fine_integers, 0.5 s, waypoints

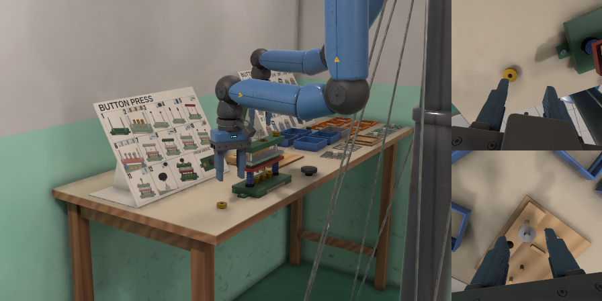R 569 -327 117, 0 0 -100, -71 -71 0, 50. L 357 196 86, -1 0 -100, -57 -82 1, 50. Base. Camera -395 1359 502, 53 -81 -25, -83 -55 0
56914,-32737,11668,-28996,12021,74,4975,35709,19603,8567,29905,-9401,-98,4953,0,0,0

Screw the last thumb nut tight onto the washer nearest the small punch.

56893,-32724,11663,-28991,12061,49,4974,36418,22633,3483,31098,-4236,22,4953,3,-2,0
